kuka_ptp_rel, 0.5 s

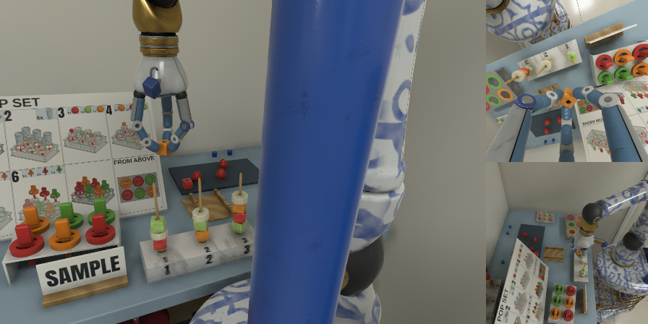R joints -41 -4 -16 109 -2 75 -14, 371 130 234, 1 -1 -100, 77 63 0, 20, tips 0 -15 146, 17 9 146, -17 9 147. Torso joints 474. Base. Camera -178 248 438, 82 -41 -40, -43 -90 5

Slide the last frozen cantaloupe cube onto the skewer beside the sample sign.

PTP_REL {A1 -2.21, A2 -1.81, A3 3.50, A4 2.89, A5 -0.15, A6 -1.19, A7 4.80}
GRIP(5.2)
